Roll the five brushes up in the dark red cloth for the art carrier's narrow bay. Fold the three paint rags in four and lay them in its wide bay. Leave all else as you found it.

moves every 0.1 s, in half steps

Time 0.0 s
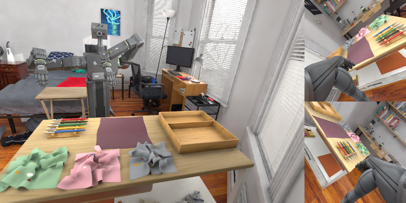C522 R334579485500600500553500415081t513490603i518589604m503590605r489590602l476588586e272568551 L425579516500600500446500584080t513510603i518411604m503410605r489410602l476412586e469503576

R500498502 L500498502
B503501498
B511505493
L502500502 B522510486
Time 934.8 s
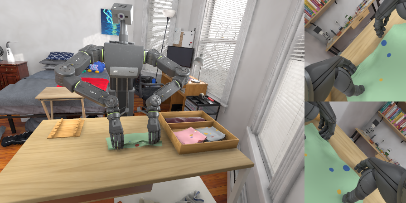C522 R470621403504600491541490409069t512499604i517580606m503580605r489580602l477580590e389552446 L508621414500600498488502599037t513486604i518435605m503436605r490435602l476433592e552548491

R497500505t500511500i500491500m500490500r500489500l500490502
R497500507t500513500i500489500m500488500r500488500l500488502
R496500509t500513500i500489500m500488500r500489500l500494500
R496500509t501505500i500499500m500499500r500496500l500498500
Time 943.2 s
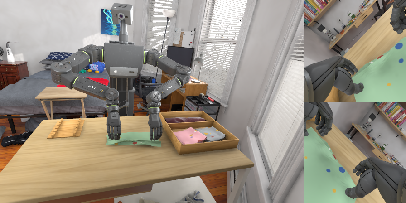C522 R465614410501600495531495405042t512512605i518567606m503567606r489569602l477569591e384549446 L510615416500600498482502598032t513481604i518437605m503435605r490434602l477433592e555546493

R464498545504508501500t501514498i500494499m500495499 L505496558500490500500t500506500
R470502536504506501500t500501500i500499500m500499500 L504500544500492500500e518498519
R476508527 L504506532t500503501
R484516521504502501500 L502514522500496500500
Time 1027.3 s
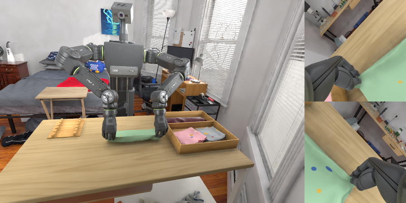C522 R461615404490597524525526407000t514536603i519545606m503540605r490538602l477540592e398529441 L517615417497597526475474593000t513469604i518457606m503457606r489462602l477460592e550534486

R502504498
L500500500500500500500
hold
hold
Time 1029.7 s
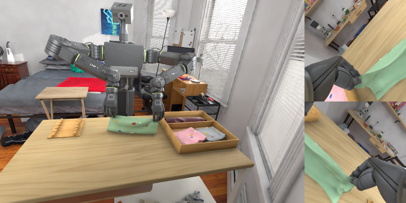C522 R455597429495600508514509401000t514536603i519545606m503540605r490538602l477540592e386517443 L512600432502599513486488598000t513468604i518457606m503457606r489462602l477460592e561526497

hold
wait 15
R502502498500502500500 L502500498
R503506493502502500500 L503504493502502500500
R504512487504504499500e512504498 L504508487502504500500
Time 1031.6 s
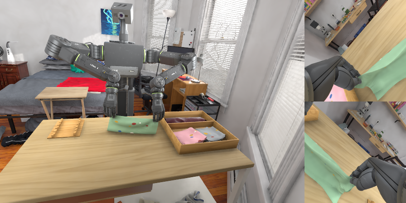C522 R456598429495599509513510401000t514536603i519545606m503540605r490538602l477540592e387517443 L512601432502599513487487598000t513468604i518457606m503457606r489462602l477460592e561526497

R503516483506504501500 L503512483504504501500
R504520479506504501500 L503514481504504501500
R504520479506504501500 L504514479504504501500e485502483
R506522477506504501500 L504514479504504499500
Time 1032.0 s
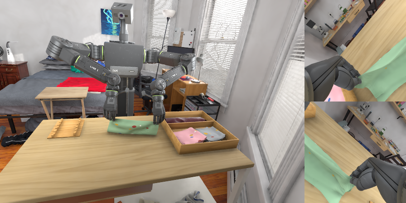C522 R457601425495599513511513402000t514536603i519545606m503540605r490538602l477540592e388519443 L513603429502599516489485598000t513468604i518457606m503457606r489462602l477460592e560526495

R506522477506504501500 L506514479504504499500
R506524477508504501500 L506514479504504499500
R506524477508504501500 L506516477504504501500
R506524477 L506518477504502501500
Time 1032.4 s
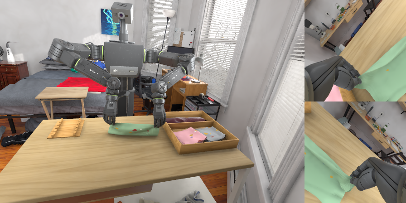C522 R458605421494598517509518402000t514536603i519545606m503540605r490538602l477540592e391521442 L514606425502598518491482598000t513468604i518457606m503457606r489462602l477460592e557527492

R506524477506502499500 L504520479504500501500
R504526477506500499500 L504522479506500501500
R504526477506500499500 L504524479
R504526479504500501500 L504524479506500499500
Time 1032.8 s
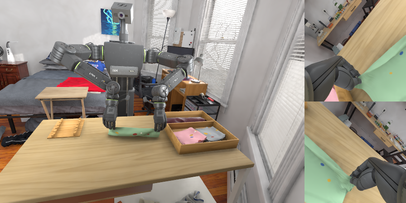C522 R459609417495598521508522403000t514536603i519545606m503540605r490538602l477540592e392525442 L515609421501598522492479597000t513468604i518457606m503457606r489462602l477460592e555530490

R506526479504500501500 L505526481506500499500
R506524479504500501500 L505524481
R505524481504500499500 L505524481504500501500
R503520483504500499500 L505520485
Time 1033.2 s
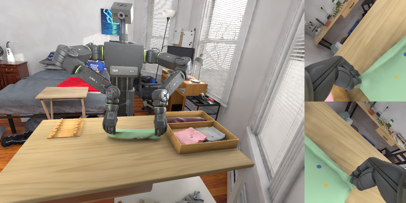C522 R460613414494597524508525403000t514536603i519545606m503540605r490538602l477540592e395528441 L516614418502597525492476597000t513468604i518458606m503457606r489462602l477460592e551533487

R502516489 L504514489504500499500
R501508494502500500500 L503508493502500500500
hold
hold
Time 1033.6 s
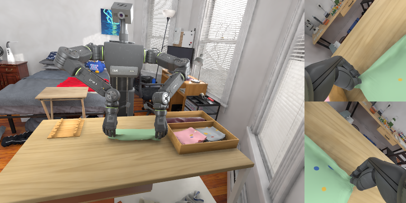C522 R460616412494596526508526404000t514536603i519545606m503540605r490538602l477540592e396530441 L517616416501596526492474596000t513469604i518458606m503457606r489462602l477460592e550534486

hold
R498500502t505533479i495473486 Lt505462477i496525486
Rt503522488i497483492m501498497r499507501l498506501 Lt503473486i498515493m501505496r499494501l498494501
Rt500497500i499503499m500514501r499517501l497517501 Lt500497498i500494500m500489499r499483501l498483502
Rt499478502i499517500m500526502r499522501l499523500 Lt499517501i500480500m500481500r500476501l499477500
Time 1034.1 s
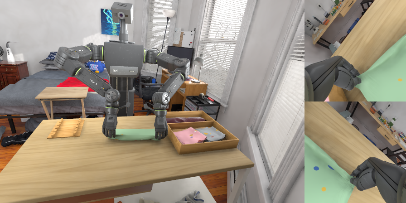C522 R460616412494597526508526404000t513536602i519548606m503547605r489549603l475550593e396530441 L517616416501597526492474596001t513467603i518454606m504451605r488451603l474449594e550534486

Rt499474502i499520499m500521501r500520500l501521499 Lt499522501i499479500m500479499r500482499l502479499
Rt499478501i499518499m500514499r501512499 Li499481499r502492499
Rt500491500i499508499r501507499l502506499 Lt500508500i500492499m500494499r501494499
Rt500498500 Lm500499500
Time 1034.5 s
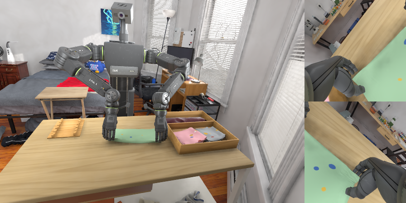C522 R460616412494597526508526404042t513512604i517566605m503566605r489565602l477567592e396530441 L517616416501597526492474596041t513488605i518434605m504434605r490436603l477433592e550534486

Rt500501500i500499500
hold
hold
R500498498e512496498 L500498498
R501500494e510498500 L499500494e491498494
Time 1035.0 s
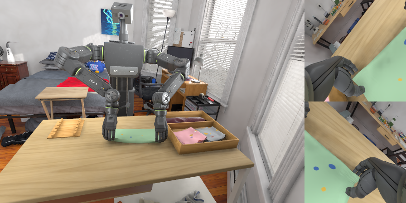C522 R460616412494597526508526404040t513513604i517566605m503566605r489566602l477568592e396530441 L517616416501597526492474596040t513487605i518434605m504434605r489434602l477433592e550534486

R500500490 L500500490
R502498487 L500498488
R500500488 L500500488
R500500488 L500500488
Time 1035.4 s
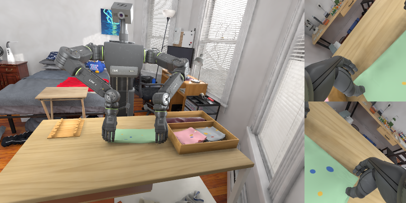C522 R460616409494596526508526404040t513513604i517566605m503566605r489566602l477568592e397530441 L517616413501596526492474596040t513487605i518434605m504434605r489434602l477433592e548534484

R500500488 L502500487
R500500490 L500500490
L501498494
R500498498
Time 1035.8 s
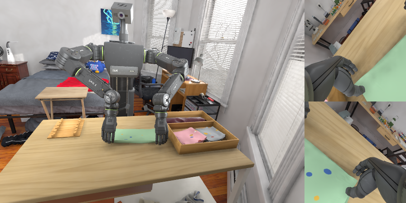C522 R460616407494596526508526404040t513513604i517566605m503566605r489566602l477568592e398530441 L517616411501596526492474596040t513487605i518434605m504434605r489434602l477433592e546535483

hold
hold
R498488502498496500500t500497500i500503500m500502500r500503500l500503500 L498488502498502500500t500502500i500498500m500497500r500497500l500497500
R499478504496494499500t500491500i500509500m500508500r500508500l500506500 L499478504496504501500t500508500i500492500m500492500r500492500l501494500
R501464506493488497500t500489500i500511500m500510500r500510500l500508499 L499464504492508501500t500509500i500491500m500490500r500490500l500491499
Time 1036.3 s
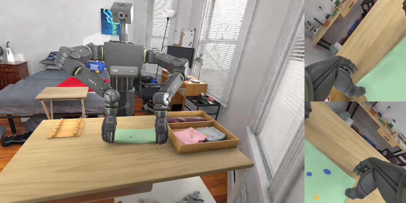C522 R460614407494597524510525404051t512508605i518571606m503571605r489572603l477573592e397529441 L517614411501597525493475597049t513492605i518429605m503429605r489429603l477427592e547534484

R501456508491484498500t500492500l500505499 L497456507490510502500m500493500
R502454510491478496500l500503499 L495458507490514502500
R502460512491476496500 L493464507490518502500
R507464515491470496500e482474503 L491472506490524502500t500501500
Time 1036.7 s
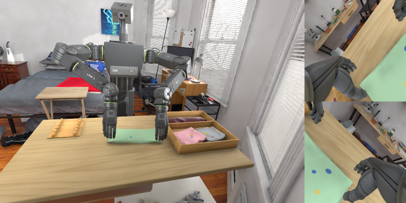C522 R461607409494598519522519404062t512502604i518577605m503576605r489577602l477577591e393525442 L516608412502598519502481598059t513496605i518425605m503424605r489424602l477423591e551531486

R510470519491466496500 L487476506491528504500e514492512
R513470524491462496500 L485480507491534504500e512492510
R513472528491458496500 L483480509491538504500
R514476532493456495500 L479486510491542504500
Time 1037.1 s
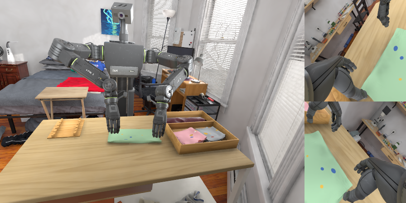C522 R463603412493599512543514411062t512502604i518577605m503576605r489577602l477577591e391521442 L514605412504599513521486597060t512497605i518425605m503424605r489424602l477423591e554529489

R516480532493454493500 L477486508491544504500
R516484532495454493500 L477490506493544503500
R516490530495456493500 L477494506493544503500
R516494530495458495500 L477498506493542503500
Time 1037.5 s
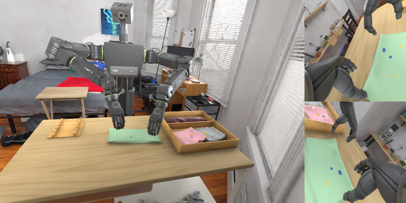C522 R466600417494600506565509424062t512502604i518577605m503576605r489577602l477577591e387519443 L510604413504600508545491589060t512497605i518425605m503424605r489424602l477423591e555531490

R516496532495458495500 L474502505493542505500
R516496534495456495500 L472504505495544505500
R516498534495454495500 L472508503495544505500
R516498534497454494500 L468510504495546505500
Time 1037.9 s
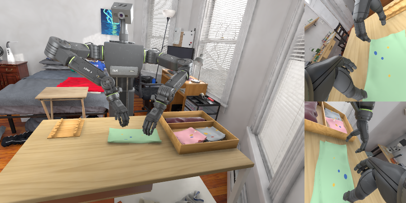C522 R469600421496600502582505443062t512502604i518577605m503576605r489577602l477577591e386519443 L506604413503600503565495576060t512497605i518425605m503424605r489424602l477423591e555534490

R516498532497456494500 L468512502494544503500
R518496531497458494500 L468514502497544505500
R518498529497458494500e506500499 L468516502497542505500e472532483
R519498527499460494500e510502498 L468516502497540505500
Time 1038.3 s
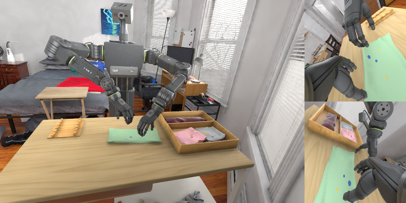C522 R472600426498600499594502465062t512502604i518577605m503576605r489577602l477577591e386518443 L501607413501600501582498557060t512497605i518425605m503424605r489424602l477423591e552540489

R519500525499464496500e512506498 L470516502496538503500
R520500521500466498500e509516496 L470516502498536502500
R522500520500468498500e513520495 L471516499498532502500
R524502518502470500500e515522495 L469516500498530502500
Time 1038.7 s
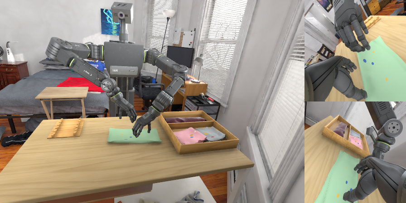C522 R475600429500600499599500483062t512502604i518577605m503576605r489577602l477577591e388520443 L496610413499600500592501540060t512497605i518425605m503424605r489424602l477423591e547544486

R526504518502470500500e524518496 L469518500498528502500
R525504516500472500500e524522496 L469518500498528502500
R527506515500472500500 L471518499498526502500
R525508514500474500500 L474518501500522500500
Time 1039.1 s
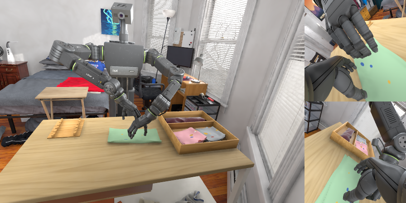C522 R480601431500600500600500500062t512502604i518577605m503576605r489577602l477577591e391523442 L491613412498600499597502525060t512497605i518425605m503424605r489424602l477423591e541548483

R525508514500476498500 L478520502500520500500
R521508512500478498500 L484520501500514500500
R518506511500482498500 L488520502500512500500
R514504510500486500500 L494520503
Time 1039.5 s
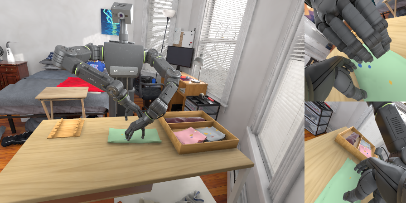C522 R483602433500600500599500512062t512502604i518577605m503576605r489577602l477577591e394528442 L488617412498600500599502517060t512497605i518425605m503424605r489424602l477423591e536551481

R509504506500490500500 L496516503500506500500
L498510502
R503500504
hold
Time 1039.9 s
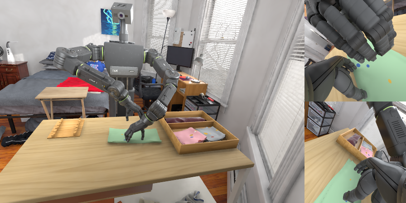C522 R484603433500600500599500515062t512502604i518577605m503576605r489577602l477577591e395530442 L488619412498600500599502514060t512497605i518425605m504424605r489424602l477423591e534553480

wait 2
L499502504
L497506507500500498500
L497510507m500500501
L499510506
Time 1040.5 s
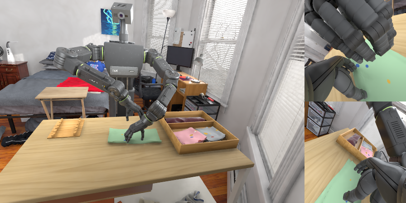C522 R484603433500600500599500515062t512502604i518577605m503576605r489577602l477577591e395530442 L488620413498600500599502515060t512497605i518425605m504424605r489424602l477423591e534553480

hold
hold
L498500502m500500499
hold
hold
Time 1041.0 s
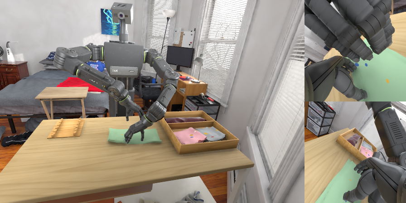C522 R484603433500600500599500515062t512502604i518577605m503576605r489577602l477577591e395530442 L488621413499600500599501514059t512497605i518425605m504425605r489424602l477423591e533554480

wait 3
L500500502
L500502502
hold
hold
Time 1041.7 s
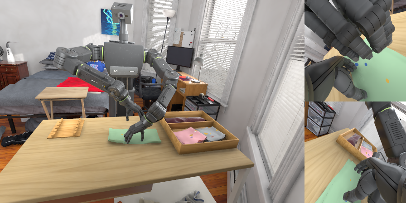C522 R484603433500600500599500515062t512502604i518577605m503576605r489577602l477577591e395530442 L488621413499600500599501514059t512497605i518425605m504425605r489424602l477423591e533554480

L501502504
Lm500499501
hold
L498502502
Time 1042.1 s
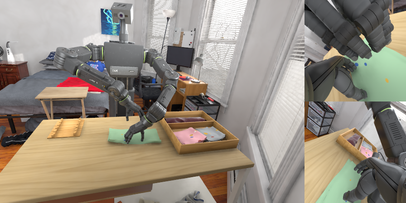C522 R484603433500600500599500515062t512502604i518577605m503576605r489577602l477577591e395530442 L488621413498600500599502514060t512497605i518425605m504424605r489424602l477423591e533554481

Lm499500500
L498502502
hold
hold
L500504502t500497500i500505500m500504500r500503500l500504501
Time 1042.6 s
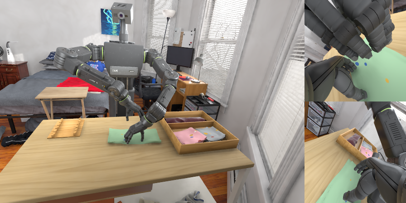C522 R484603433500600500599500515062t512502604i518577605m503576605r489577602l477577591e395530442 L488622413499600500599501514060t512497605i518425605m503425605r489424602l477423591e533554480

Lt500491500i500511500m500509500r500509500l500509501
Lt500488500i500508500m500511500r500511500l500506500
Li500506500m500505500r500505500l500503500
Lt500496500i500504500m500505500r500505500l500503500
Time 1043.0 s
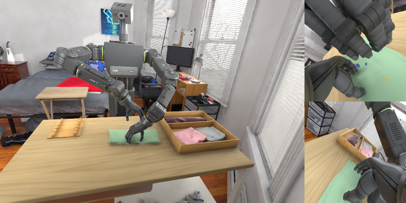C522 R484603433500600500599500515062t512502604i518577605m503576605r489577602l477577591e395530442 L488622413499600500599501515044t512491605i518434605m503433605r489433602l477431592e533554480

L499504504t500496500
hold
Lt501495500
Lt501495500
hold
Lt501497500r500501500l500502500
Lt502481497i499509499m500505499r500505500l500506500
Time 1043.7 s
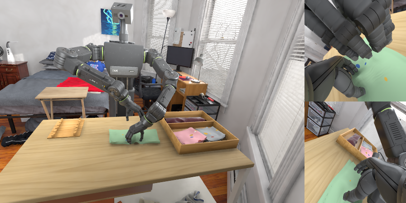C522 R484603433500600500599500515062t512502604i518577605m503576605r489577602l477577591e395530442 L488622413499600500599501515041t512490605i518436605m503436605r489437603l477435592e533554480

L498502502t503468492i499516497m501509498
Lt503466490i499517496m501510498r500505500l500505500
L500502502t501484495i500511497m500508499r500507500l500507500
Lt500499501i500506499m500505500r500509500l500508500
